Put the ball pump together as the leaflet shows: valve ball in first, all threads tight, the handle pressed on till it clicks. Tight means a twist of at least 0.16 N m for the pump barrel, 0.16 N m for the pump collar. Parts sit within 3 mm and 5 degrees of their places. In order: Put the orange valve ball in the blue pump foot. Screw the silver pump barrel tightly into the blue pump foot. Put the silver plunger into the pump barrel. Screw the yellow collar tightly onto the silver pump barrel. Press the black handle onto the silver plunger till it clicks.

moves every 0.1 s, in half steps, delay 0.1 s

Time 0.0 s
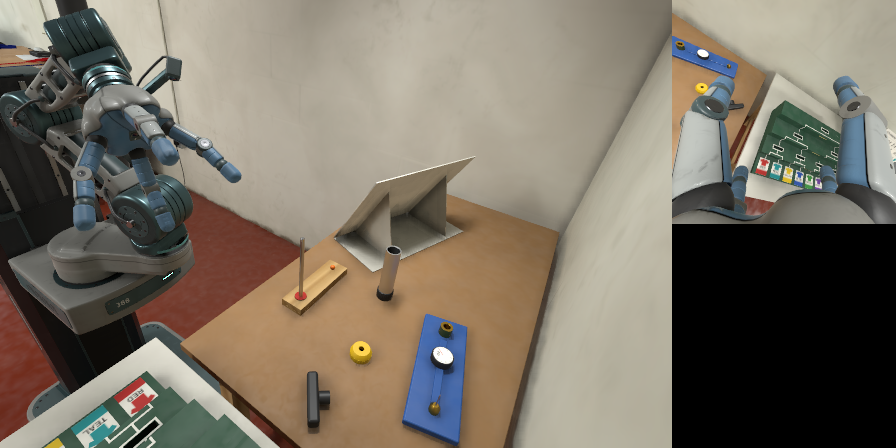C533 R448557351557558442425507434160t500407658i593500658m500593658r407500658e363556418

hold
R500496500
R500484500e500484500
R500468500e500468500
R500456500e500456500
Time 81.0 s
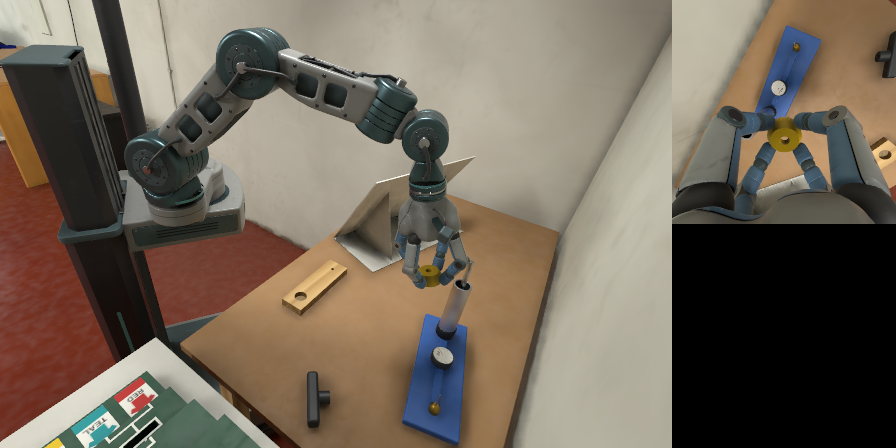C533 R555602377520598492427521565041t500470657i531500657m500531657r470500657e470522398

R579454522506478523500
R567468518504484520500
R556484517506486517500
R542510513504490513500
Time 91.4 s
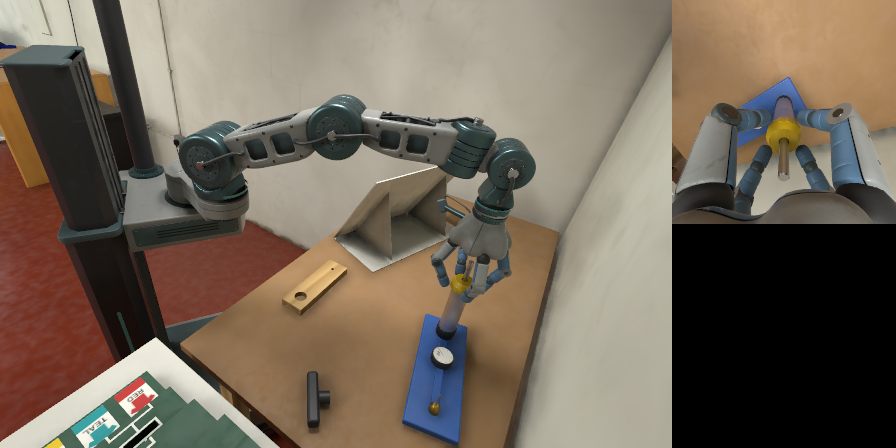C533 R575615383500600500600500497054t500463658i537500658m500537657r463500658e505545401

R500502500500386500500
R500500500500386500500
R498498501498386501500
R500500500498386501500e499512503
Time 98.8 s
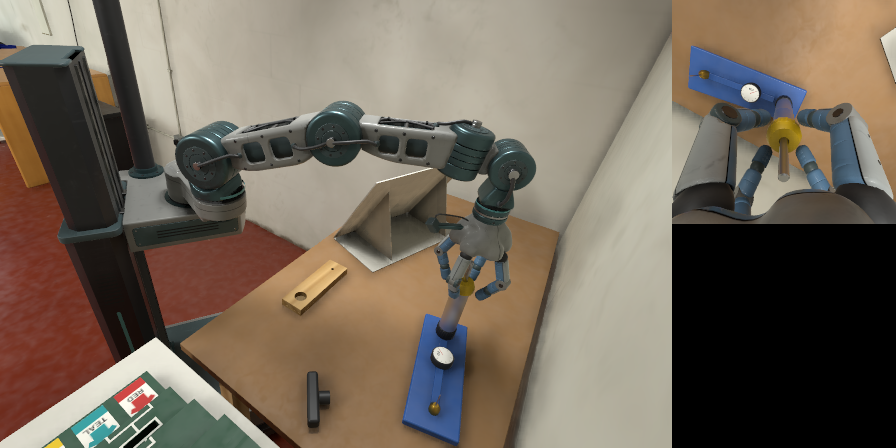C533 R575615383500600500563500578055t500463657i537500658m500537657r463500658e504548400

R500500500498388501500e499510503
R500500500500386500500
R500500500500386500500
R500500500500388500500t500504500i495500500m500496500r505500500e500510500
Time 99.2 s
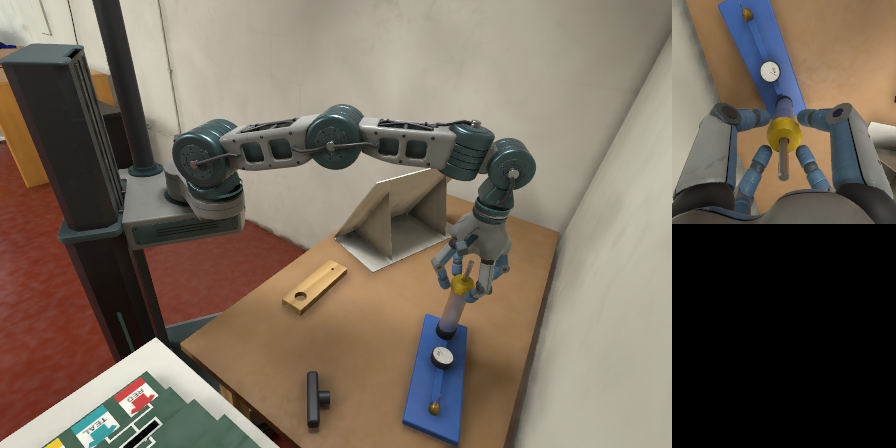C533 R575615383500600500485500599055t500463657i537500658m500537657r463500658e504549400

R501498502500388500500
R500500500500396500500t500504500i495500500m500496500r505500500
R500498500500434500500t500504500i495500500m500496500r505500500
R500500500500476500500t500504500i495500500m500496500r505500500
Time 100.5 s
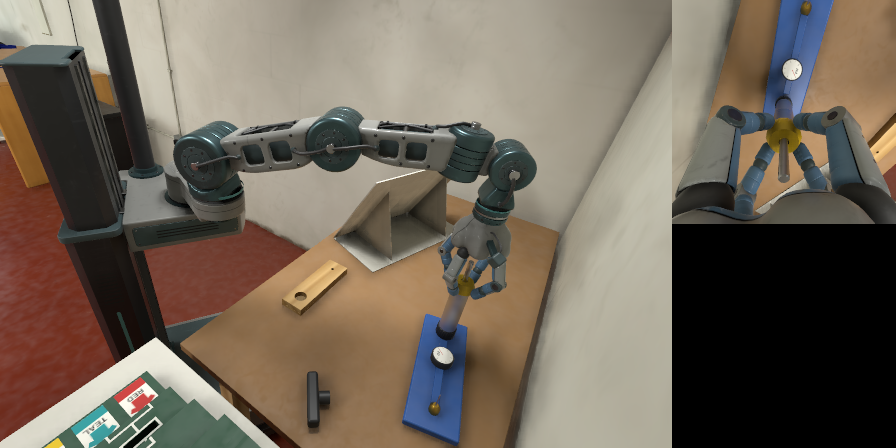C533 R574615383500600500449500586041t500470657i530500657m500530657r470500657e504550400

R500500500500614500500
R500500500500612500500e501496502
R500500500500612500500
R500498500500612500500e500498500
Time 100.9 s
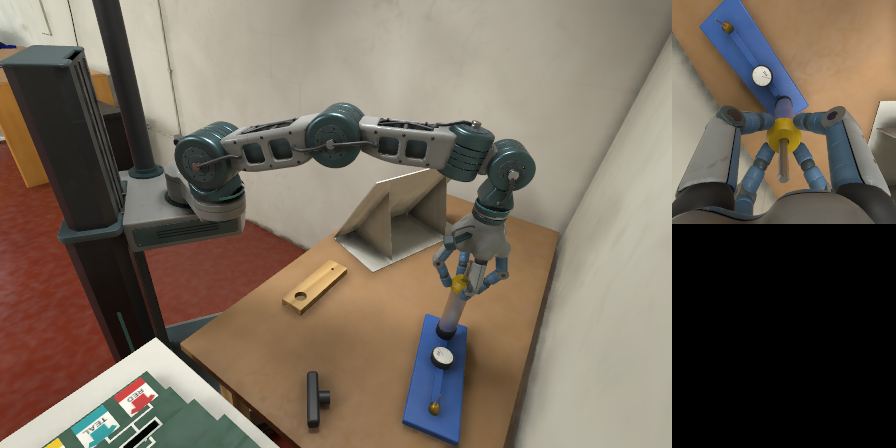C533 R574615383500600500529500596041t500470657i530500657m500530657r470500657e504549400

R500500500500614500500
R500500500500614500500
R500500500500612500500
R500500500500612500500e503498501
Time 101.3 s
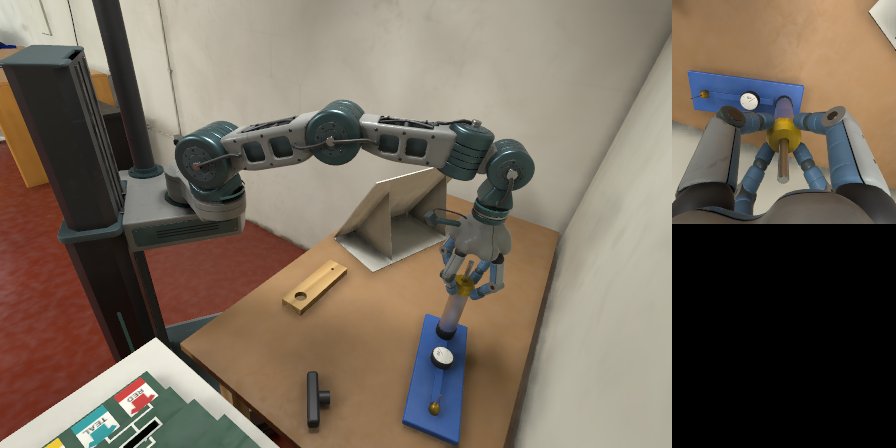C533 R574615383500600500590500543041t500470657i530500657m500530657r470500658e504547401

R500498500500612500500
R500500500500612500500
R500500500500612500500
R500500500502614499500
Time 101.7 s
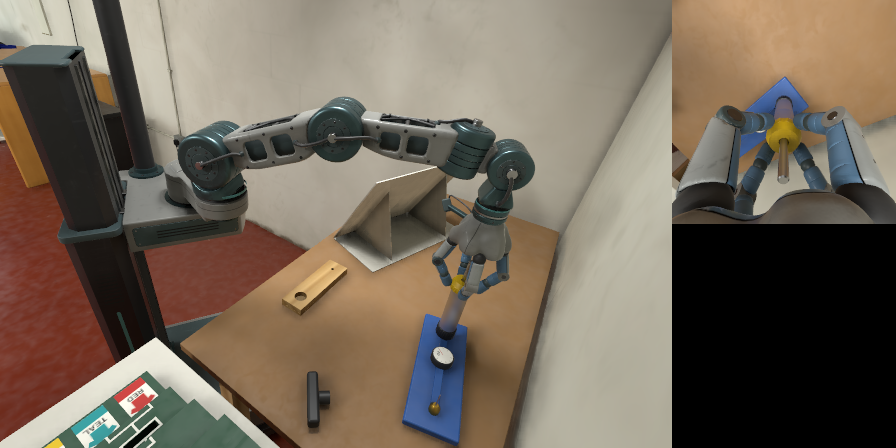C533 R575615383500600500593500463041t500470657i530500657m500530657r470500658e505546402

R500500500502614499500e499496496
R500498500500612500500
R500500500500612500500
R500500500500612500500e501492502
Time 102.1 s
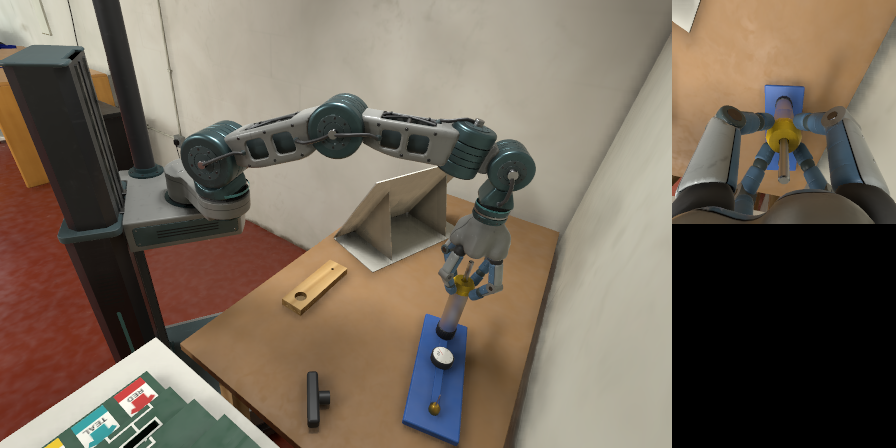C533 R575615383500600500525500403041t500470657i530500657m500530657r470500658e505544402

R500500500500612500500
R500500500500614500500
R500500500500614500500e499492503
R500500500500612500500
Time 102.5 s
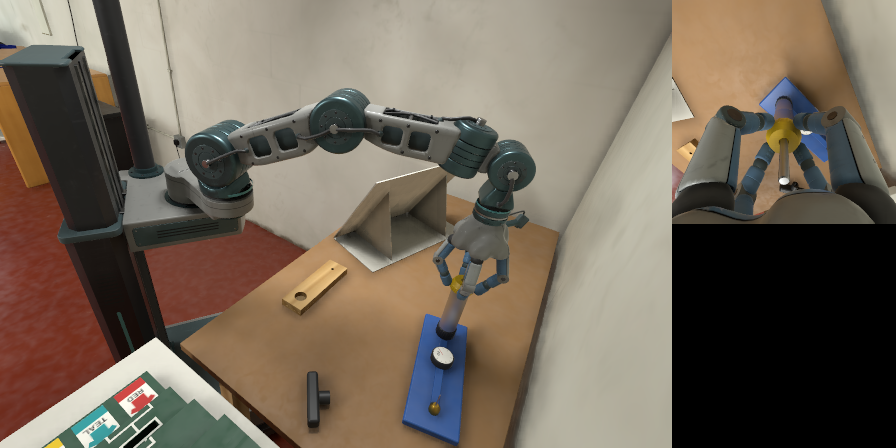C533 R575616383500600500455500411041t500470657i530500657m500530657r470500658e506542403

R500500500500612500500
R500500500500612500500e499492503
R500498500500606500500
R500498500500566500500
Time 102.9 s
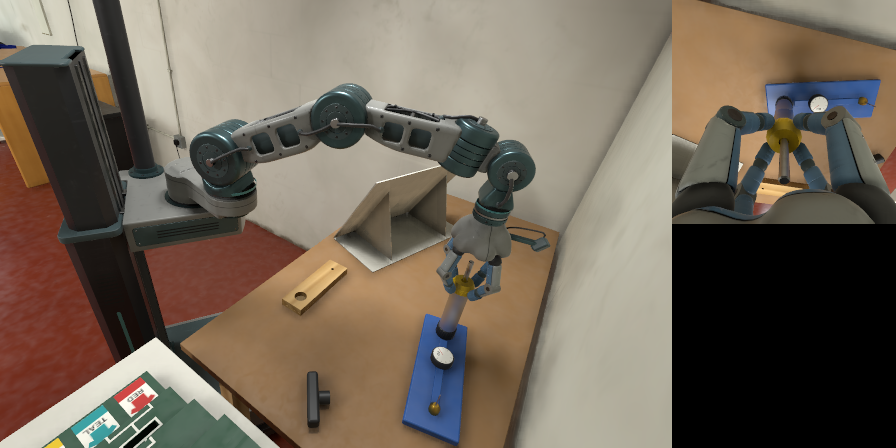C533 R575616383500600500404500473041t500470657i530500657m500530657r470500658e506541403

R500500500498524501500
hold
R500500500500500500500
hold
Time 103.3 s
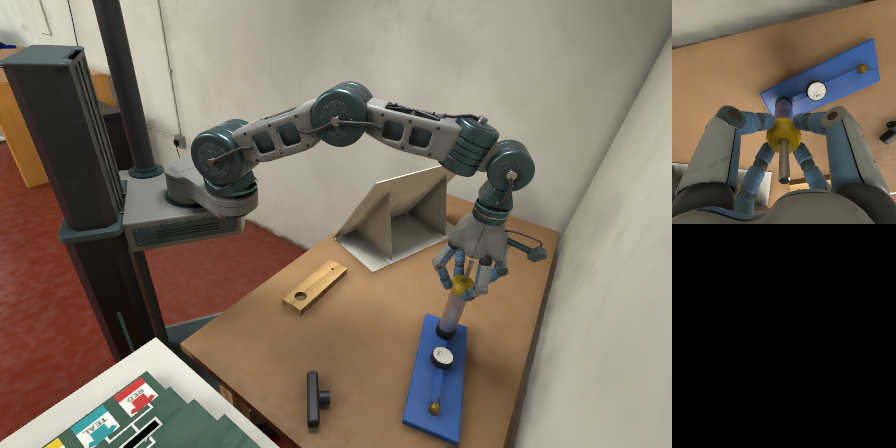C533 R575616383500600500400500502041t500470657i530500657m500530657r470500658e506540404

hold
Rt500505498i490500496m500492497r510500496
Rt500502499i497500499m500497499r503500499
Rt500499500i501500500m500501500r499500500
R500498500500492500500t500497500i503500500m500503500r497500500
R500500500500454500500t500495500i505500500m500505500r495500500
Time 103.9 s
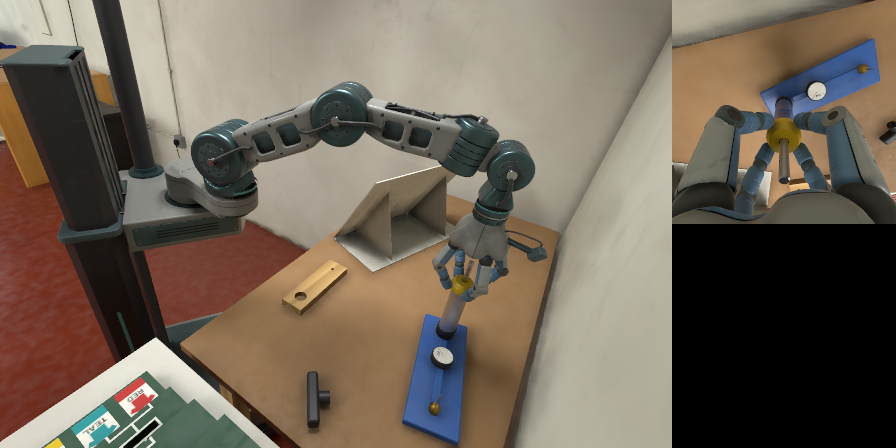C533 R575616383500600500400500502044t500468657i531500658m500532657r468500658e506540404

R500500500500414500500t500495500i506500500m500506500r494500500e496510495
R498500501500394500500m500503501r496500500
R498498501500388500500i502500500
R501500502500388500500e499510496
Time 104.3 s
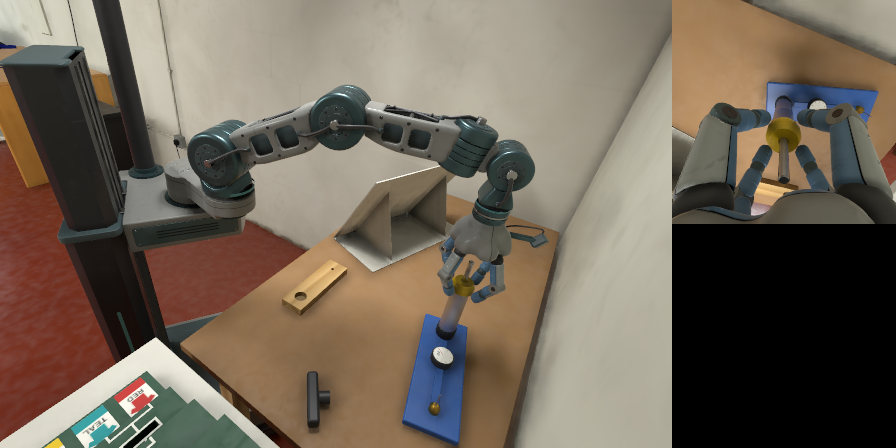C533 R574615383500600500418500443055t500463657i537500658m500537658r463500658e506542403

R503500501500388500500
R499500498500388500500
R500498500500388500500e496512495
R501500502500390500500
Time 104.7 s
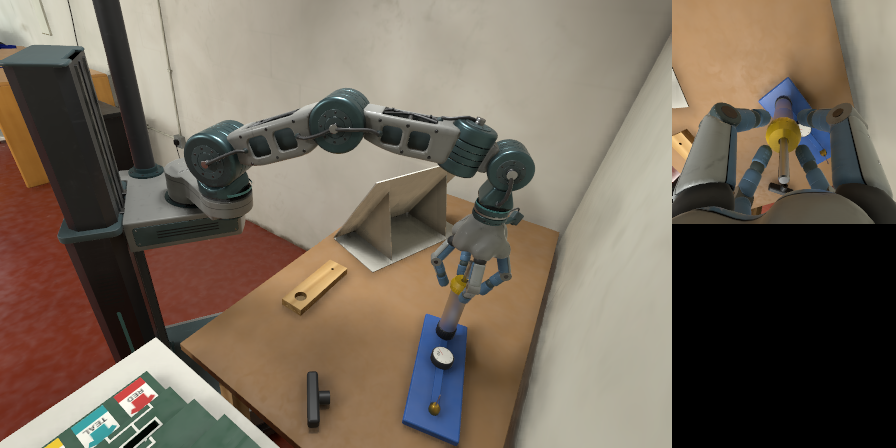C533 R575615383500600500486500401055t500463657i537500658m500537658r462500658e505543403

R500502500500390500500m500501500
R500500500500388500500
R500500500501388502500t500504501i495500500m500494500r506500500e499512498
R499500498501390502500
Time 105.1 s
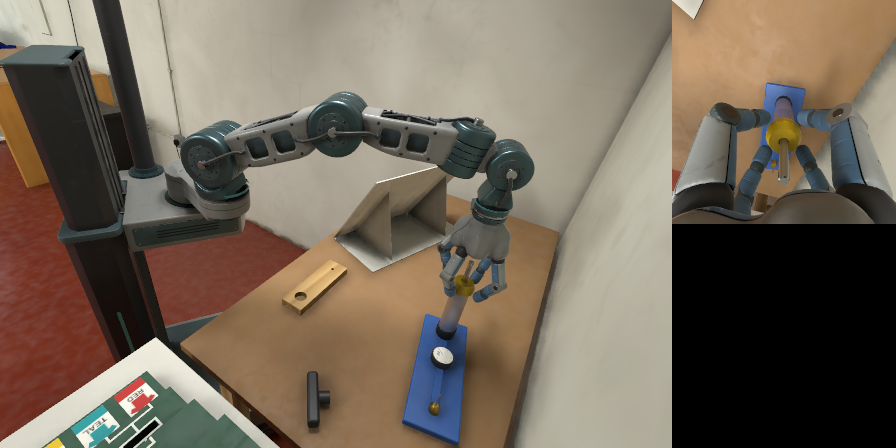C533 R575615383500600500563500422055t500463657i537500658m500537658r462500658e505544402

R500500500500396500500t500504501i495500500m500494500r506500500
R501500502500434500500t500506500i495500500m500494500r506500500
R498500501500476500500t500506500i495500500m500494500r506500500
Rt500502499i498500499m500497499r503500499e497508497
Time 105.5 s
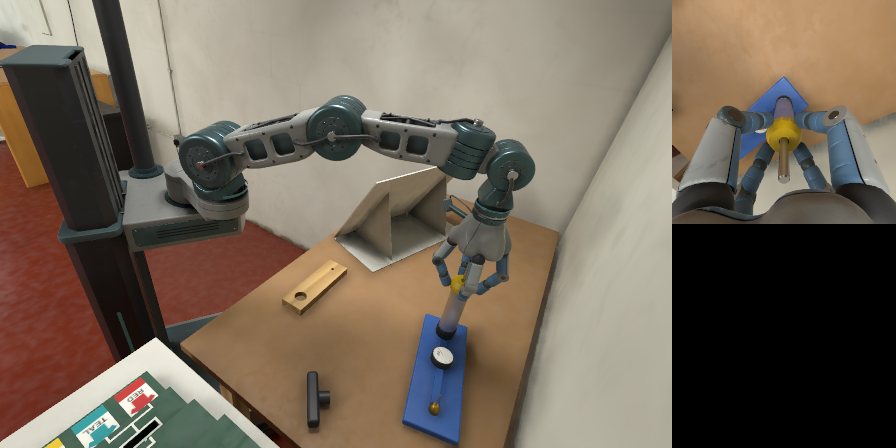C533 R575615383500600500596500471043t500469658i532500658m500531658r469500658e505546401

Rt500504498i493500497m500492497r507500497
Rt500508496i488500495m500487494r512500495
R501500502500510500500t500509496i486500494m500485493r514500494
R500500500500548500500i487500495m500486494
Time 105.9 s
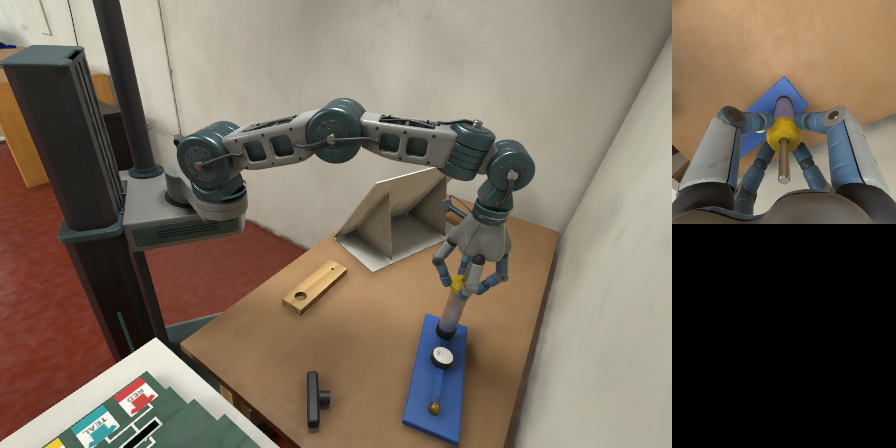C533 R574616383500600500596500471041t500470657i531500657m500530658r470500658e504547401

R500498500500588500500t500508497
R500498500500610500500
R500498500500614500500e501494502
R500498500500614500500
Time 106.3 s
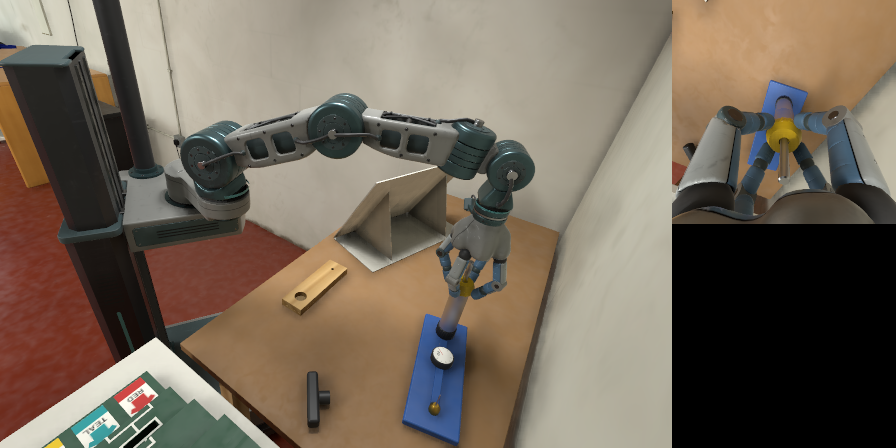C533 R574616383500600500559500419041t500470657i531500657m500530658r470500658e505545402

R500498500500614500500
R500498500500614500500e501494502
R500498500500610500500
R500498500499596498500
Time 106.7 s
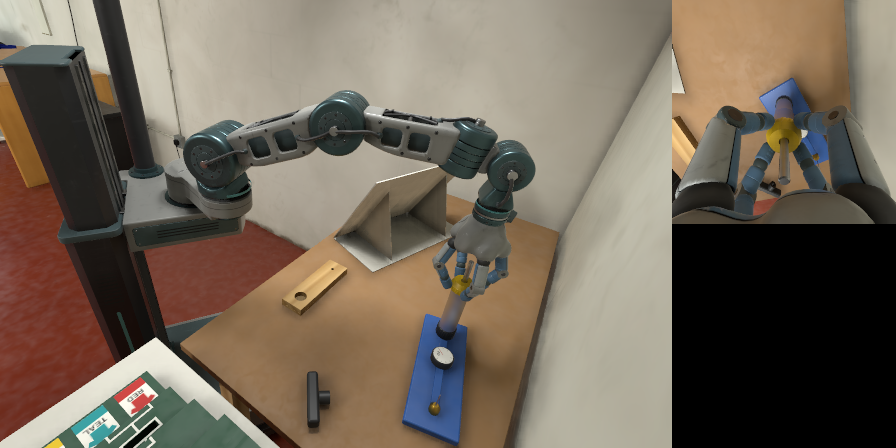C533 R574616383499600500480500402041t500470657i531500657m500530658r470500658e505544402

R500498500499580498500
R500498500500570500500
R500500500500564500500e502502499
R500500500500542500500
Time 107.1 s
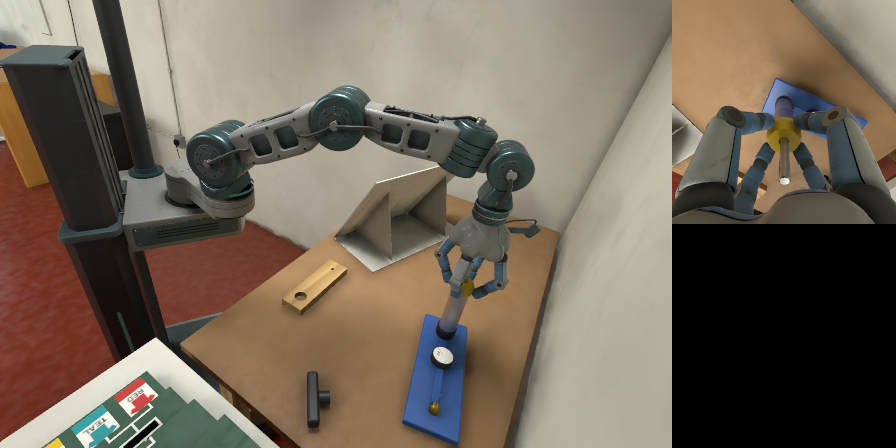C533 R574616383500600500430500429041t500470657i530500657m500530658r470500657e506542403

hold
hold
hold
Rt500514494i479501491m500476489r521501490
R500500500500500500500t500521491i470501485m500467483r530501484
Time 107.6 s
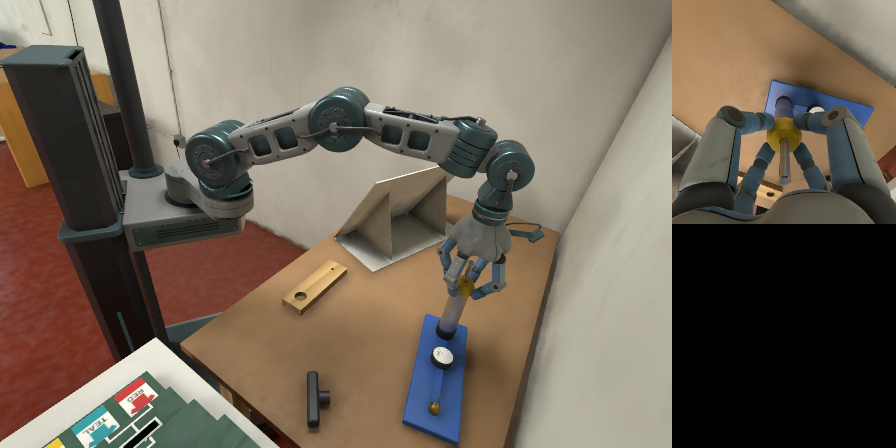C533 R574616383500600500422500437041t500470657i530500657m500530658r470500657e505542403

Rt500517493i474501488m500472487r526501488
Rt500512495i482501492m500480491r518501492
R500496500t500504499i494500498m500493498r506500498
R500488500t500499500i501500500m500501500r499500500
R500466500t500497500i503500500m500503500r497500500
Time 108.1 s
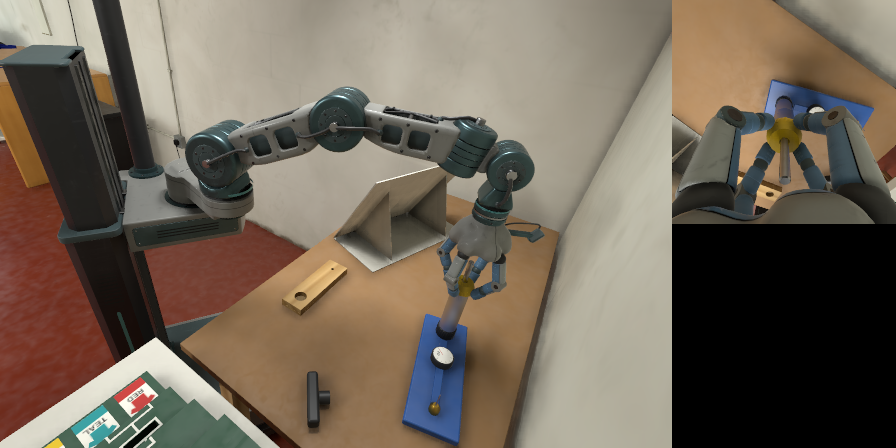C533 R574616383500600500423500437042t500470657i530500657m500530658r470500657e505542403

R500440500t500495500i505500500m500505500r495500500
R498430501t500492500i508500500m500509500r492500500
R496432501500496500500t500495500i505500500m500506499r494500500
R480424498496480493500t500496500i505500500m500505499r494500500
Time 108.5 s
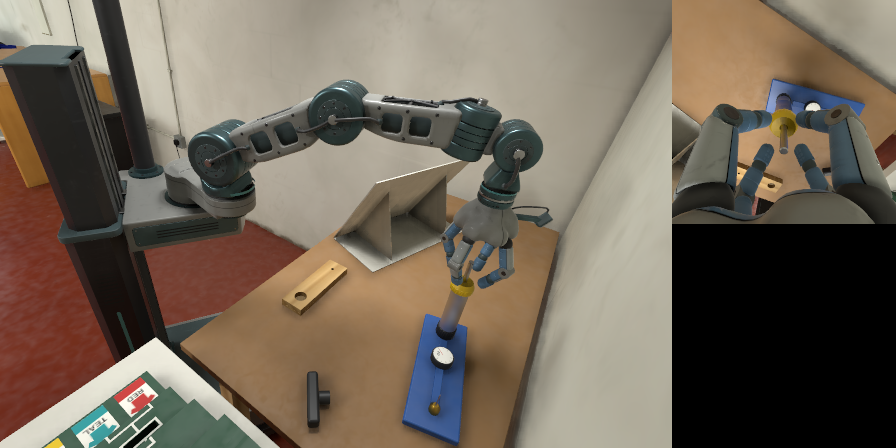C533 R574604383500600500422500437056t500462657i537500657m500537658r464500657e505538404

R458414495493458485500t500495500i506500500m500505500r494500500
R435406488484430478500t500493500i507500500m500507500r493500500
R422410482477410474500i506500500r494500500
R413426474469400477500t500493500i508500500m500508500r492500500e342418494
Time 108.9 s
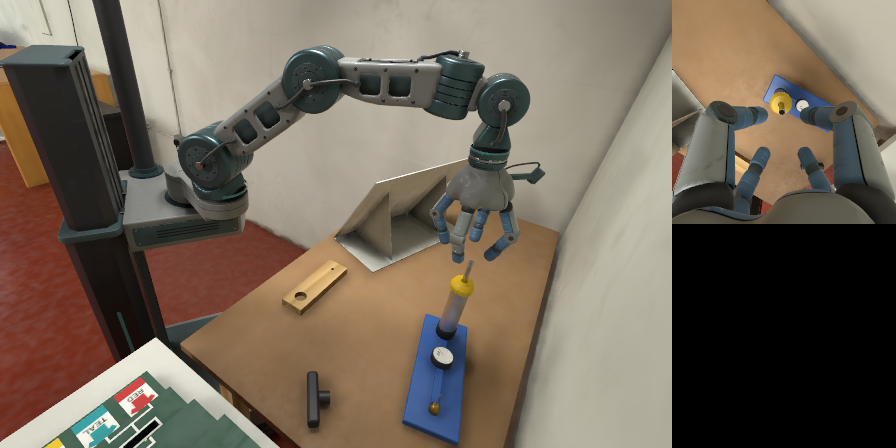C533 R567588382511599495444502417067t500457657i543500657m500543657r457500657e490524404

R408448465462398481500e345438490
R408482459456400489500t500492500i508500500m500508500r492500500e361456494
R411510460453402497500t500495500
R418534464451402506500t500492500i508500500m500508500r492500500
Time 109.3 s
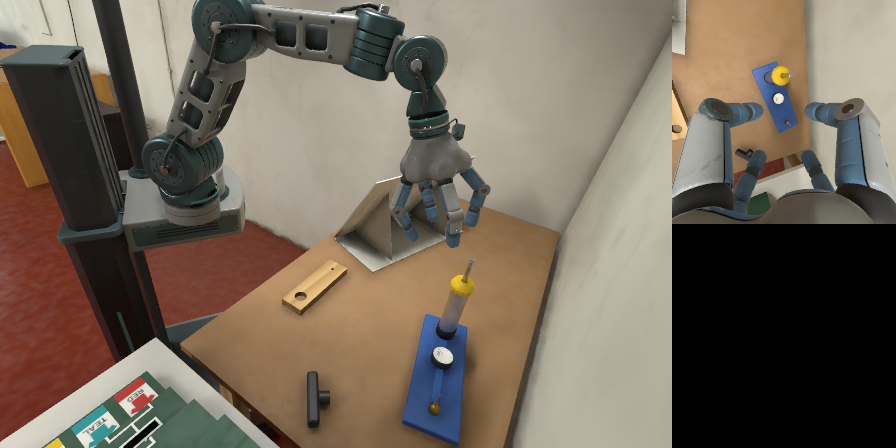C533 R549577374533593485514480403082t500449657i551500657m500551657r449500657e458509402

R425548466451404510500t500495500
R432558468453406516500t500492500i508500500m500508500r492500500
R437562468453406522500t500495500
R443566468456406527500t500493500i508500500m500508500r492500500
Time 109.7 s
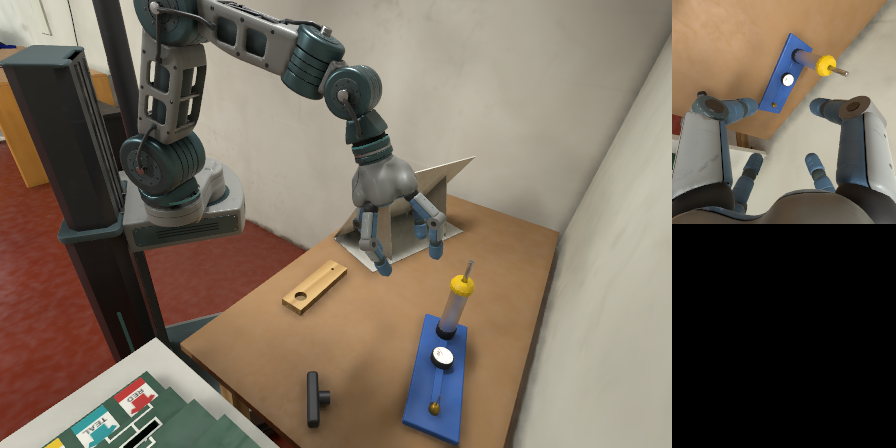C533 R533586367541589479572454448099t500441657i559500657m500559657r441500657e441506402

R448570469460406530500
R449572466463406534500
R450574464467404534500e507520470
R453576461474402536500t500499500
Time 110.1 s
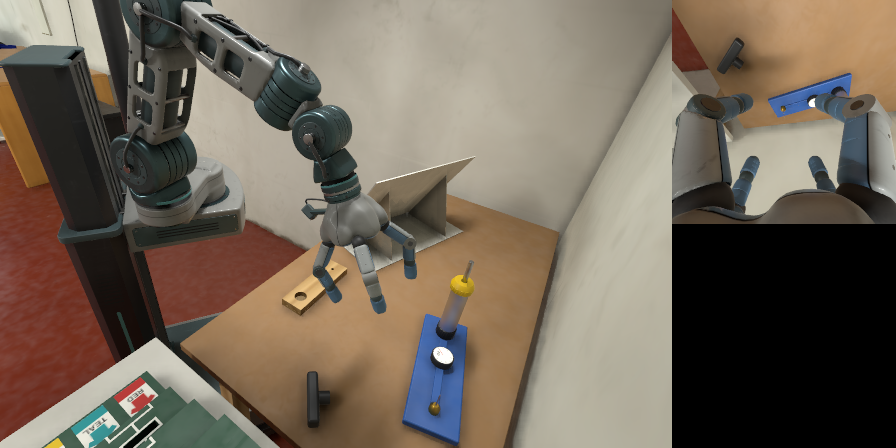C533 R521601360537590479592467521112t500434657i566500657m500566657r434500657e439507398

R453580461478400537500
R456588458485398537500
R453592454492400534500
R453594453499406528500
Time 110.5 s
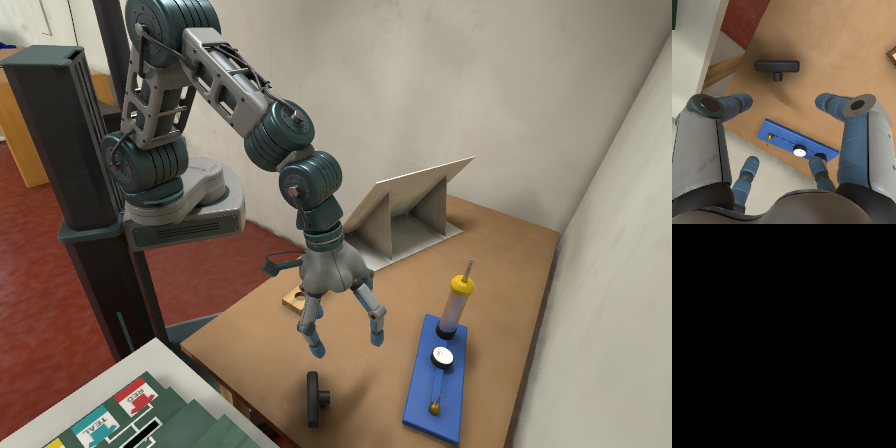C533 R511618352525596487556496582114t500433657i566500657m500566657r434500657e444513389

R458590455501418523500
R470570466503438516500e520554451
R480546477503460509500
R488522489501480504500
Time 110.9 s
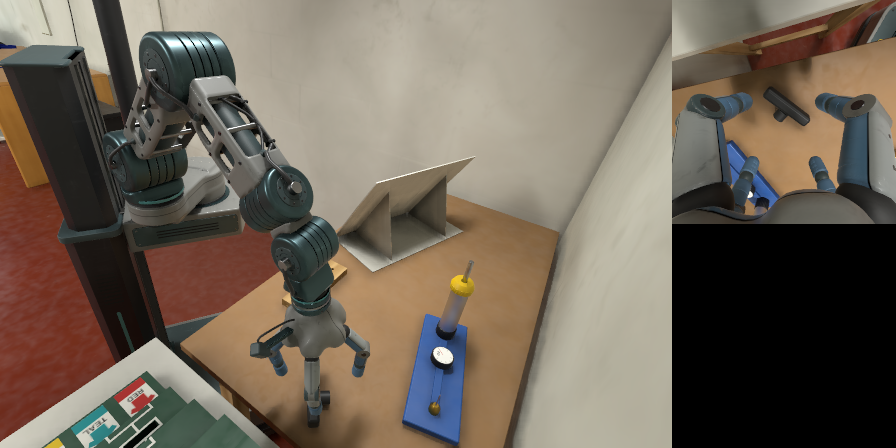C533 R502637343512599500500500600114t500433657i566500657m500566657r434500657e451525376

R497508497
hold
hold
hold
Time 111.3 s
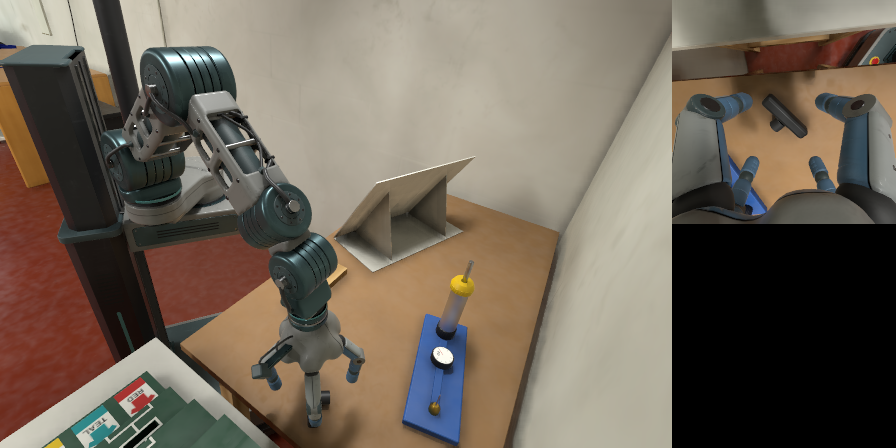C533 R501640341510600501491499600114t500433657i566500657m500566657r434500657e452528374

hold
R500518500
R501536502498502501500
R501544502
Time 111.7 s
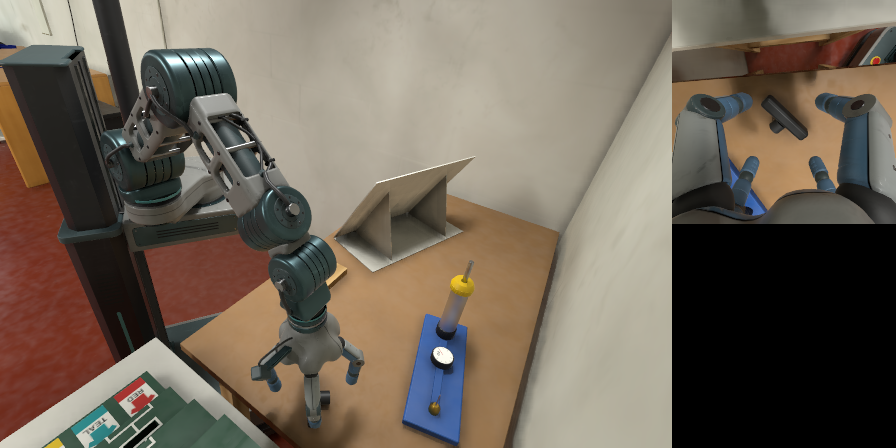C533 R501643341510600501492500600114t500433657i566500657m500566657r434500657e453529374

R501542502t500501500i498500500m500498500r502500500
R500536500499500498500i499500500m500499500r501500500
R500528500
R500516500
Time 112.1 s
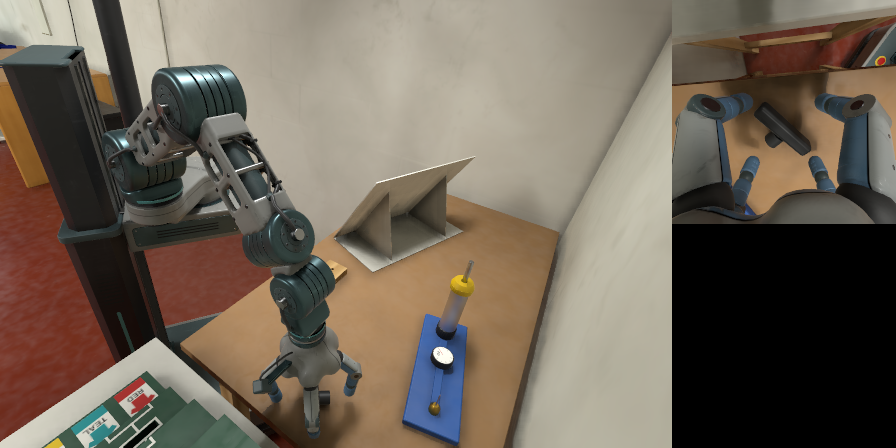C533 R501650341510600500492500600112t500434657i565500657m500566657r435500657e455533372

hold
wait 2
Rt500506500i494500500m500494500r506500500
Rt500512500i488500500m500488500r512500500
Rt500512500i488500500m500488500r512500500
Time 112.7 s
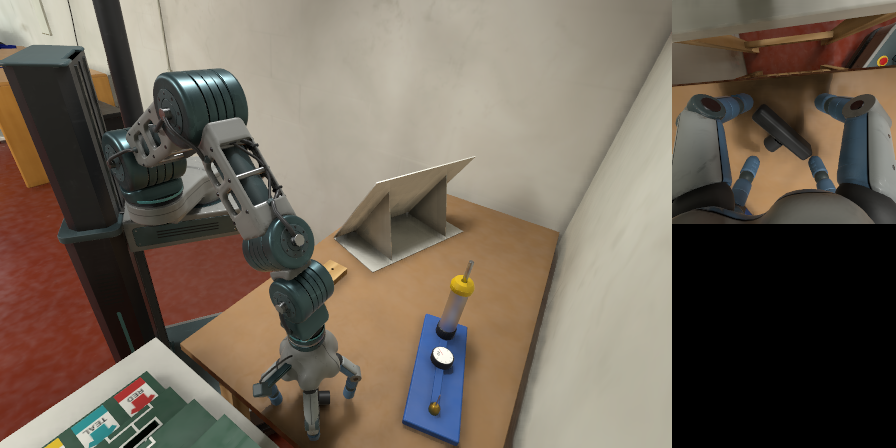C533 R501652342510599500492500600109t500436657i564500657m500564657r436500657e456534371

Rt500502500i497500500m500497500r503500500
Rt500501500i498500500m500496500r502500500
hold
Rt500505500i496500500m500493500r504500500
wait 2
R501478502499508498500
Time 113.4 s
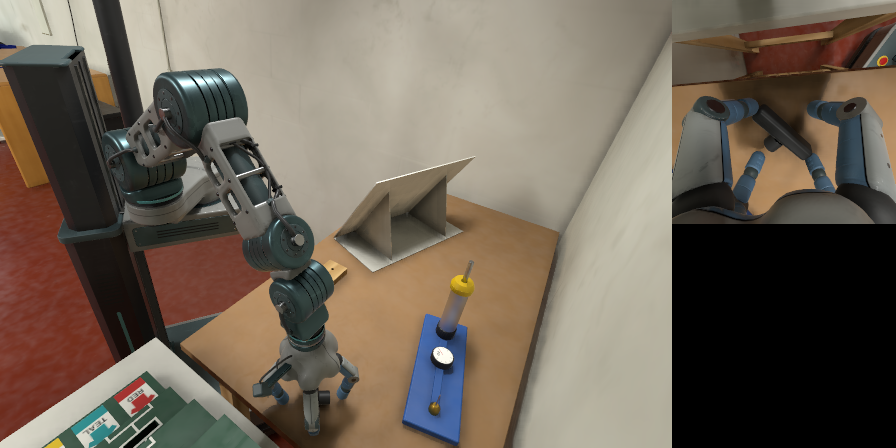C533 R501652342510599500492500600096t500443658i553500658m500558658r448500658e456534371

R503454503501518497500
R513426508502540493500
R528410516504566488500
R547400527509588482500
